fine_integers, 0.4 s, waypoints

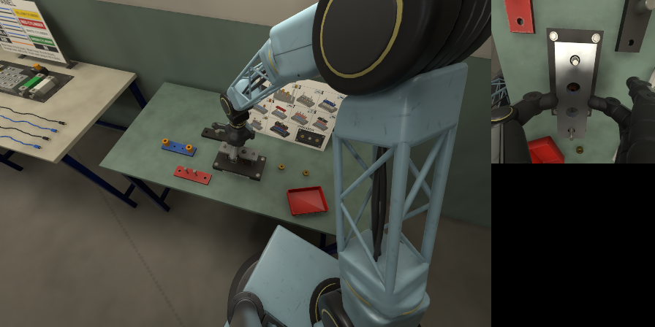R 390 518 115, 0 0 -100, 97 25 0, 45, tips 0 -35 159, 30 97 176, 0 33 160, -30 96 176. Camera -3 240 821, 43 27 -86, 53 -85 0
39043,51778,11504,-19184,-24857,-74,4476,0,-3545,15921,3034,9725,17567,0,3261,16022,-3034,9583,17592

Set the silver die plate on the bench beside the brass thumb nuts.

40007,49777,17117,-19075,-24922,38,2976,0,-1473,14880,3034,9746,17562,0,-15,14258,-3034,9491,17636
